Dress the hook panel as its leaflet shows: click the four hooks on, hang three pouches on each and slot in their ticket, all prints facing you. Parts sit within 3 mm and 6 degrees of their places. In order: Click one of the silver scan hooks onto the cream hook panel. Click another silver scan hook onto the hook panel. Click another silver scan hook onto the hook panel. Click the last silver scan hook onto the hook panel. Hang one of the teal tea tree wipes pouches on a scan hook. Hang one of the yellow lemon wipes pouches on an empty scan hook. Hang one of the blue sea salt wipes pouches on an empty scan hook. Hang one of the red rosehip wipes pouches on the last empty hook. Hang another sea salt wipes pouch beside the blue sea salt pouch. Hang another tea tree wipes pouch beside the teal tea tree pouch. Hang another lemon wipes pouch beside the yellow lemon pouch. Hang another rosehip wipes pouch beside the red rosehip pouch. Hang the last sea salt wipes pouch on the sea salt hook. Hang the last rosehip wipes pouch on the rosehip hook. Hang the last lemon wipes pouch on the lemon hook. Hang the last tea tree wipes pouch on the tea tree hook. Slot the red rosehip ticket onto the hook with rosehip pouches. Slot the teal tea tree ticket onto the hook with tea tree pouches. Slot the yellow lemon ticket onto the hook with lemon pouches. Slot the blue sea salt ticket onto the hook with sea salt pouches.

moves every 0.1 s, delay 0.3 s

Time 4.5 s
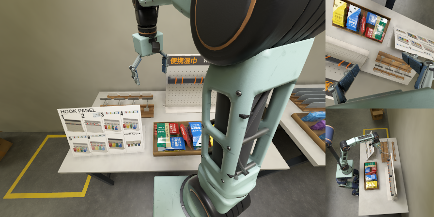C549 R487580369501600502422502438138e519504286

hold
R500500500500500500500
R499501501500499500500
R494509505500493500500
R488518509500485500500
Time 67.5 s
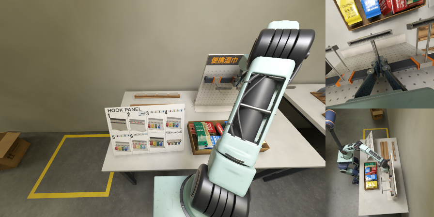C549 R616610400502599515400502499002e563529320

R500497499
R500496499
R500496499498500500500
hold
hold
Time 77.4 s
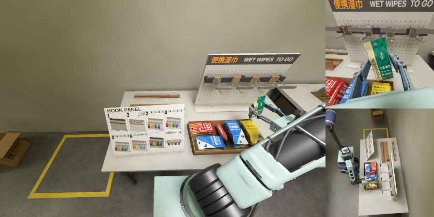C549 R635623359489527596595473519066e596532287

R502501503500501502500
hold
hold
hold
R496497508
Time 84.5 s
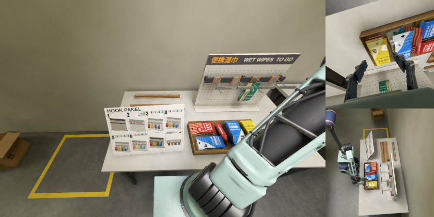C549 R639639330498591542400500496092e575517290

R498512506
R497525511499500499500
R498531514
R498530514
R499526512500500500503
R500520510
R500511505
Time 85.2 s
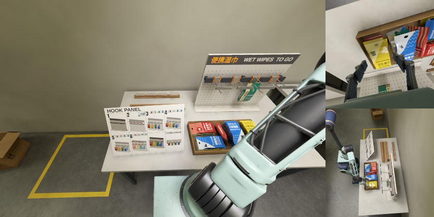C549 R638646333499591541400500496092e579521294

hold
hold
R500500500500500500471
R500500500
hold
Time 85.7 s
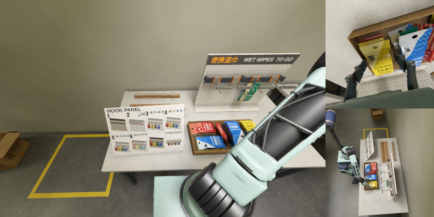C549 R638657338499591541400500496095e583526297

hold
hold
hold
hold
hold
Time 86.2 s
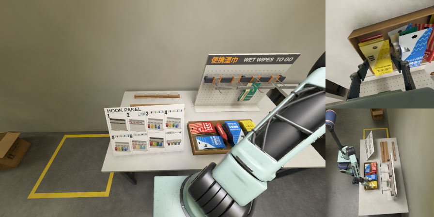C549 R638657338499591541400500496075e583526297

R500489500
R500477500501501501500
R499469501502506504500e485487496
R499470501503513508500
R498475502504521513500
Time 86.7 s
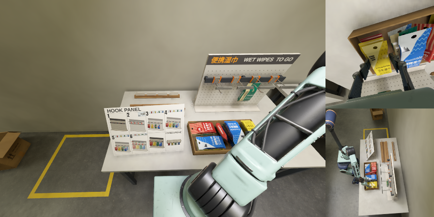C549 R638655338498591541400500496067e582525297

R497481502505527518500
R496485502506528520500
R496485503506528521500
R496485503505527521500
R495486504505526522500
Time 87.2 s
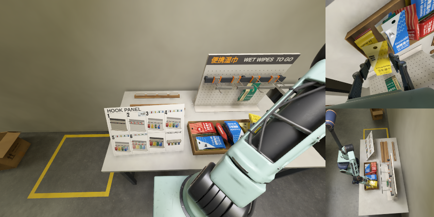C549 R637642338496588547403485520067e577519294

R494486504505526522500
R494486505505527523500
R493486506505526524500
R493487506504525525500
R492487507504525525500
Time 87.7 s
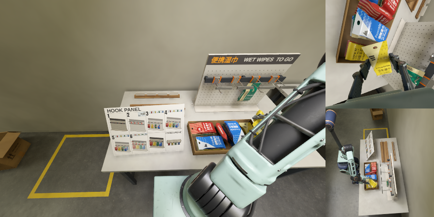C549 R635634340490580559439448560067e577518291

R491488508504525525500
R491489509504524526500
R491490511504523526500
R490492512503523527500
R489493513503522526500
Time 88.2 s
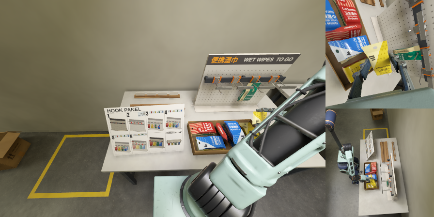C549 R630626344489569572510429569067e575516289

R488494515503522526500e493498504
R488496516503522527500
R487499519502522527500
R487501520502521527500
R487503521501520525500
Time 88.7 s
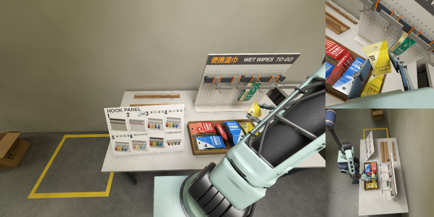C549 R624622351491558581570446547067e572515290

R488506522501519524500
R490506519501515518500
R494506513500510511500
R497503507500504505500
hold
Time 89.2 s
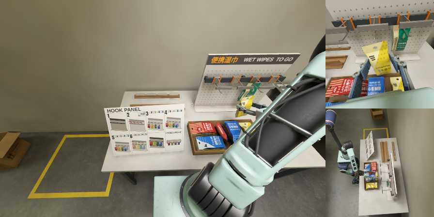C549 R617623363497552585599488511067e569514292

R500500500500500500500
hold
hold
hold
R498497508
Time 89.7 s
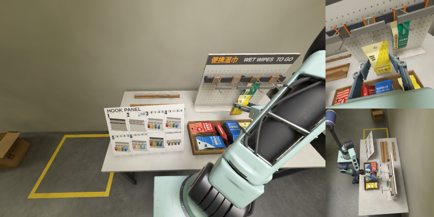C549 R616625367500552585600499501067e569515294

R496495516499500500500
R496496517
R498500512
R500504509
R500505510
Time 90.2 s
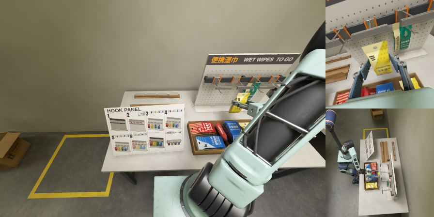C549 R615624370500552585600499501067e567514294

R499504514
R499502519
R499501524502500500500
R500500527504500500500
R500500530505501500500
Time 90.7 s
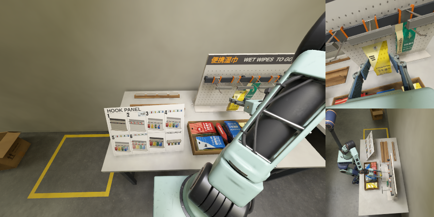C549 R614625378499553585600499501067e568516298

R499501528505501500500
R499501522505500500500
R500501516504500500500
R500501508503500500500
hold
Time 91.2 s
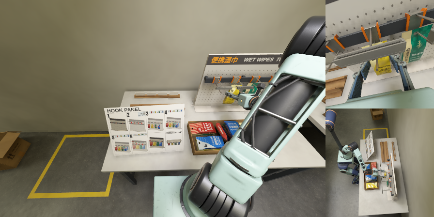C549 R614626393500546589600499501067e570521304

R500500500
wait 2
R500500501
hold
R500500501
hold
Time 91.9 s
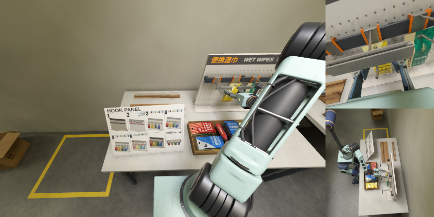C549 R614626396499543590600499501067e571524307

hold
R500500500500500500520
hold
hold
hold
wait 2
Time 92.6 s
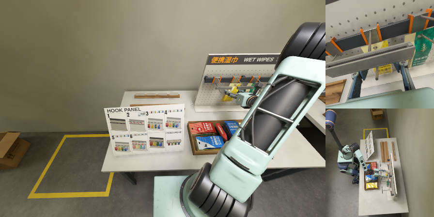C549 R614626397499543590600499501077e571524307

R500497495
R500492485
R501487473
R501483464
R501483460498499499500
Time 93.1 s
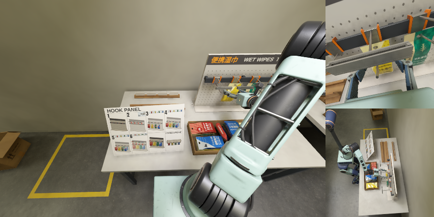C549 R614626396499543590600499501087e571523306

R500488459496497498500
R499498457491493494460
R497510455484486488460
R494517456479481485460
R489518460477478484460
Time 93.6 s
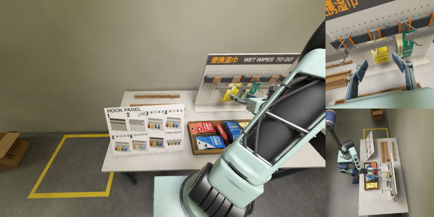C549 R614618374498547588600496504087e567514295

R484515465478477484460
R479513470479476484500
R473514473479475484500
R467514476480474483500
R463514477482473483500
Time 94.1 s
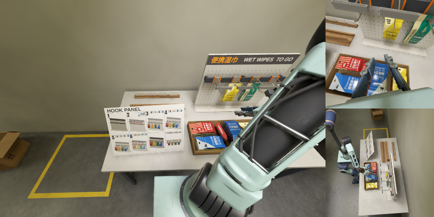C549 R608625352488578561587478545026e559509288

R460515476483472484500
R459517476483472485500
R456518476484472486500
R456519477485473488500
R460519477487475490500
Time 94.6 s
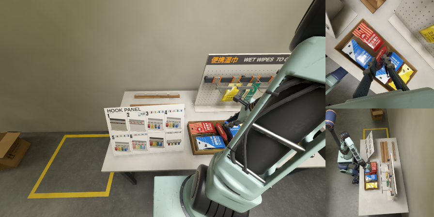C549 R589633339494596526546479587022e546504283

R469517481489480492500
R479513486492486495500
R489508492496492498500
R496504497
hold
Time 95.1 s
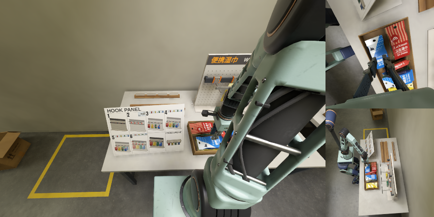C549 R569642329507600504503496600022e536502281

R500500500
hold
hold
R501503511
R503507522
R504511531
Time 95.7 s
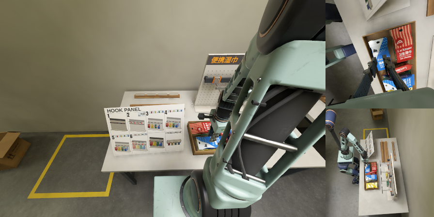C549 R566644327509600501496500600022e535502283

R505512536
R505513540
R505513540
R504514532
R503516523
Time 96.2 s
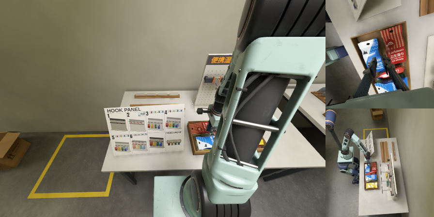C549 R568649339509600500496500600022e535507296

R502516512
R501514505
R500508505
R500503508
R500495506
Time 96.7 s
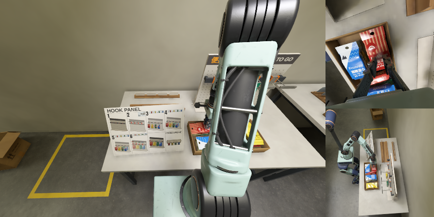C549 R570656354509600500496500600022e537516311

R501488498
R503488487
R506493476
R509497468
R510498463
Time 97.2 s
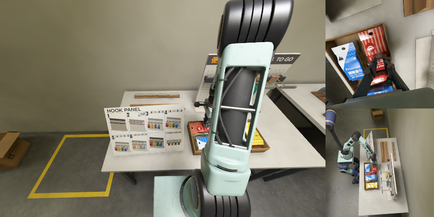C549 R570656356509600501496500600022e536516311

R510499460
R509500462
R508503471
R506507480
R503512489
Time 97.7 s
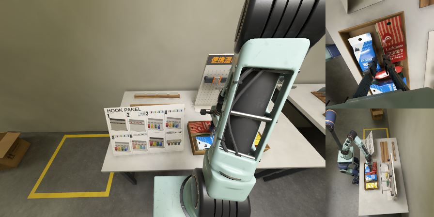C549 R574654339509600501496499600022e540510301

R500513497
R494509502
R489505506
R488504506
R489501506500500500540
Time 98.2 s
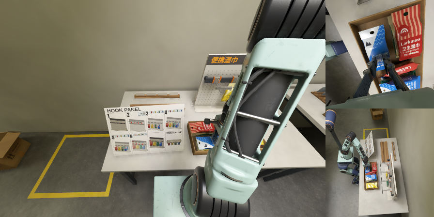C549 R577658329508600501496500600022e543510299

R492494503500500500540
R494485501500500500540
R488481499500500500540
R481481498500500500540
R481486498500500500535
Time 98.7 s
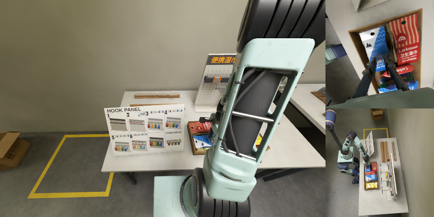C549 R571658331509600500496500600031e539510300

R485490499
R492495499
hold
R500500500
hold
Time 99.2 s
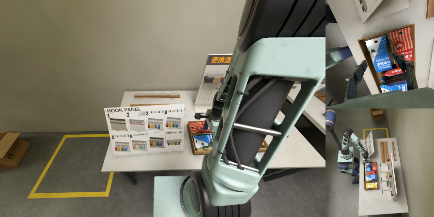C549 R564649331509600501496500600092e533505290

hold
R503510500500500500494
R505520501
R505525501
R504526501
R502523500
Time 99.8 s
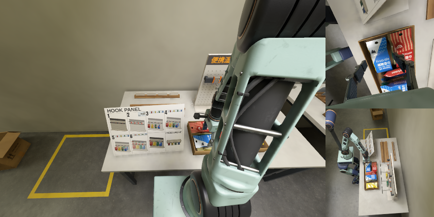C549 R563650331509600501496500600092e533505292

R501518500
R501509500
hold
hold
R499500500500500500480
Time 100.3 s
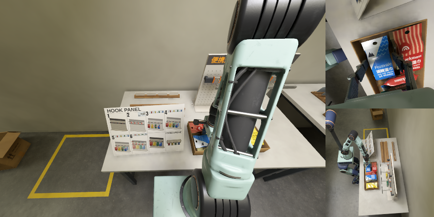C549 R565663331509600500496500600086e537512305

hold
hold
hold
hold
hold
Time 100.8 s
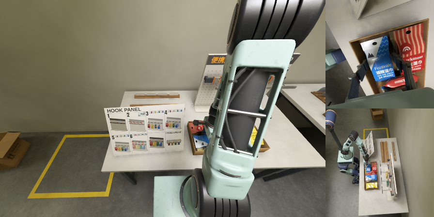C549 R565664331509600500496500600082e538512305

hold
hold
R500489500
R500475500
R500464500
